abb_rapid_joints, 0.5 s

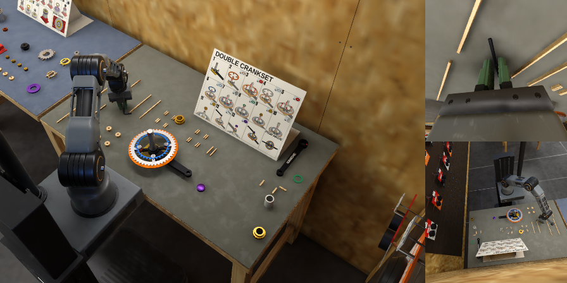R joints -35 56 82 0 42 -9, 495 307 19, 0 0 -100, 70 -72 0, 13. Torso joints 584. Base. Camera -278 -723 1273, 51 36 -78, 58 -82 0
MoveAbsJ [-35.2,56.2,81.8,-0.2,42.1,-8.9], vmax, fine, tool0;
g_MoveTo 12.5;
Set_torso [584.0];
Set_base [0.0,0.0,0.0];

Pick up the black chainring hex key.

MoveAbsJ [-35.3,57.6,81.0,-0.3,41.4,-8.9], vmax, fine, tool0;
Set_base [-0.2,0.0,0.0];
